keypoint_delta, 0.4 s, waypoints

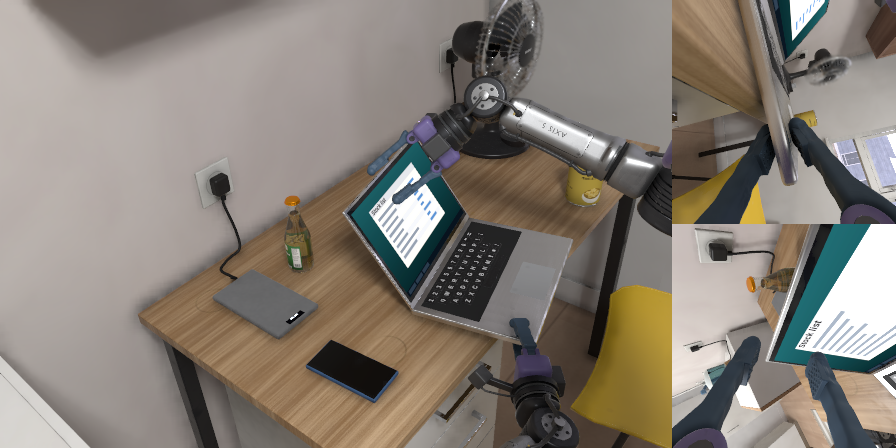R 46 535 914, -79 60 -9, 60 75 -28, 50. L 241 735 738, 7 -1 100, 0 -100 -1, 12. Camera 743, -5 56 83, 100 8 0

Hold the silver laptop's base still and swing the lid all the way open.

R501502499500499499500499500 L499502500502512500502488500
